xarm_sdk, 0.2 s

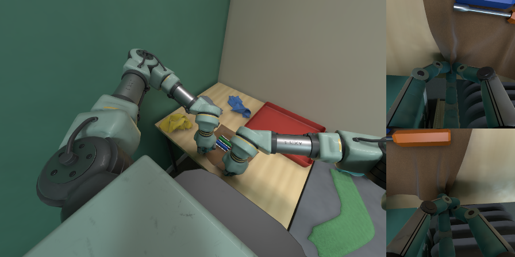R 347 65 40, 0 0 -100, -61 -79 0, 13, tips 0 9 139, -20 6 137, -4 -14 143. L 361 215 40, 1 0 -100, 51 -86 0, 0, tips 0 11 146, 8 -4 147, -5 -1 147. Base. Camera 85 51 592, 49 41 -77, 64 -77 0
right.set_servo_cartesian([346.8, 64.7, 39.8, 179.9, -0.2, -37.9])
right.set_gripper_position(80)
right.move_thumb(0.0, 9.1, 139.0)
right.move_index(-19.9, 6.3, 136.7)
right.move_middle(-3.7, -13.7, 143.3)
left.set_servo_cartesian([361.4, 214.7, 39.9, 180.0, -0.6, 30.4])
left.set_gripper_position(3)
left.move_thumb(0.0, 10.8, 145.8)
left.move_index(8.5, -3.6, 146.9)
left.move_middle(-4.5, -1.3, 147.2)
base.move(0.0, 0.0, 0.0)

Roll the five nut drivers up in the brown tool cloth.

right.set_servo_cartesian([345.6, 65.1, 39.6, 179.8, -0.2, -38.4])
right.set_gripper_position(228)
right.move_thumb(0.0, 16.1, 133.0)
right.move_index(-27.9, -11.7, 122.7)
right.move_middle(25.3, -18.7, 120.3)
left.set_servo_cartesian([361.5, 214.7, 39.9, 179.9, -0.6, 30.4])
left.set_gripper_position(203)
left.move_thumb(0.0, -13.6, 130.1)
left.move_index(-24.6, 14.0, 118.2)
left.move_middle(28.4, 16.7, 116.3)
base.move(0.1, 0.1, 0.0)
